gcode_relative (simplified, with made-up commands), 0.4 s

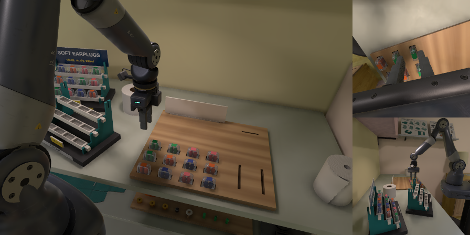R 458 10 859, 0 0 -100, 97 26 0, 28. Base. Camera -40 -365 1320, 72 39 -58, 50 -86 5

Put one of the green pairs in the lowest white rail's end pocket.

G91 G1 X6.7 Y-25.6 Z-33.3 A0.3 B0.3 C1.6 S28.3
